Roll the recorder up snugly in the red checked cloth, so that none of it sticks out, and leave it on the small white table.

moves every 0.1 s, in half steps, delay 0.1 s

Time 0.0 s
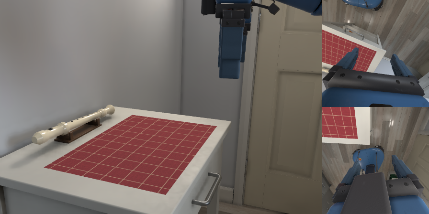C516 R556532491500600500515500599094e634489485 L527522382500600500485500401094e604487379

hold
B502500496
B509499487
B517497475
B523496465
B528496458
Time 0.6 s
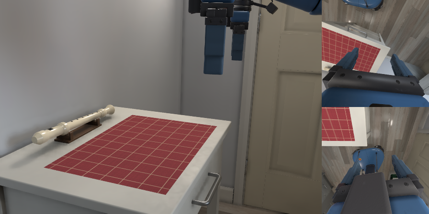C516 R556531497500600500520500598094e633489487 L521522390499600500480500402094e598487382

L494502504 B530495455
B529495456
B525496461
B520497469
B513498481
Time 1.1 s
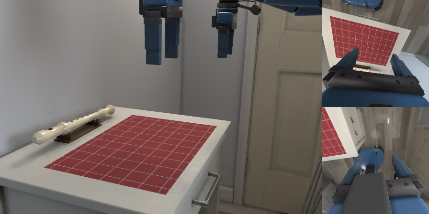C516 R552532519500600500537500593094e627489496 L499523420500600500463500407094e574487400

B505500492
hold
hold
hold
hold
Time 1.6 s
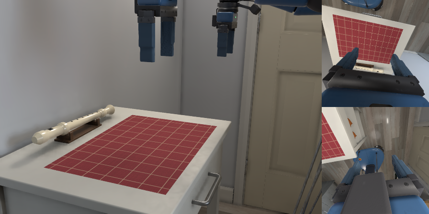C516 R553532520500600500538500593094e627489497 L499522422500600500462500407094e572487401

hold
R498502502 L498502502
R500508500e500508500 L500508500e500508500
R502520498e500522500 L502520498e500522500
R502534498e500536500 L502534498e500536500
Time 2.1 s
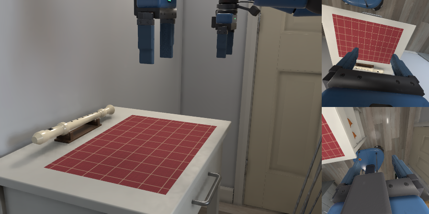C516 R552534521500600500538500593094e627491497 L498525422500600500462500407094e572489401

R500546500e502542500 L500546500e502542500
R500552500e502542500 L500552500e502542500
R500546500e502540500 L500546502e502540500
R500538500e500540500 L500538500e500540500
R500538500e500540500 L500538500e500540500
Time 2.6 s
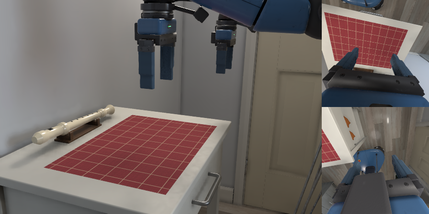C516 R552546521500600500538500593094e628500497 L498537422500600500462500407094e573498401

R500538500e500540500 L502538500e500540500
R500538500e500540500 L502538500e500540500
R500538500e500540500 L500538500e500540500
R500538500e500540500 L500538500e500540500
R500534500e500540500 L500536500e498540500
